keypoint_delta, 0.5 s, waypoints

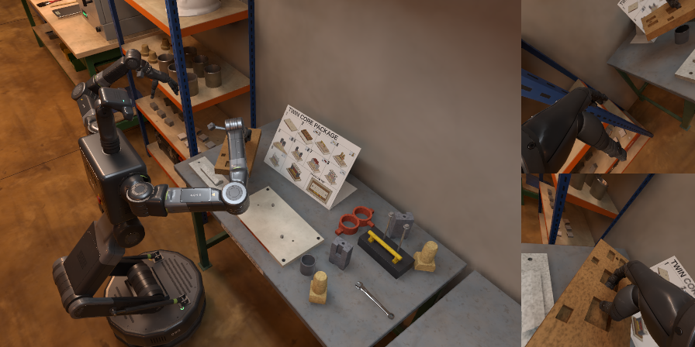R -99 1152 1377, 0 100 2, 17 -2 99, 27, tips 12 26 124, 17 68 125, 7 69 125, -10 43 56, -22 42 51. L -467 1087 1696, 1 100 0, -96 1 -28, 96, tips 15 12 123, 21 -106 124, 4 -106 125, -13 -107 122, -28 -104 102. Base. Camera 2185, 0 69 72, 100 0 0

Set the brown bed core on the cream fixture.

R596511321511500517477500485t511554466i502471489m497472485r500500500l500500500 L500500499499500500499500500 B500500500
